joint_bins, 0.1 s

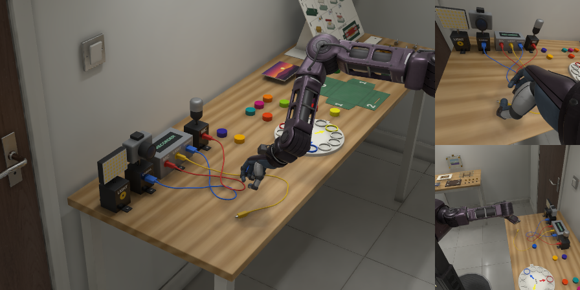R joints 92 60 -128 104 -139 71 -9, 497 -371 117, 48 8 -87, -7 -99 -13, 16, tips 14 19 90, 14 60 92, 5 36 63, -8 34 55, -18 33 50. Torso joints 736. Base. Camera 1239 871 1128, -40 -76 -52, -89 46 2

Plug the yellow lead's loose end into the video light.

121 130 124 129 113 125 131 50 128 128 128 128 128 128 128 128 128 128 128 128 128 128 128 128 128 128 128
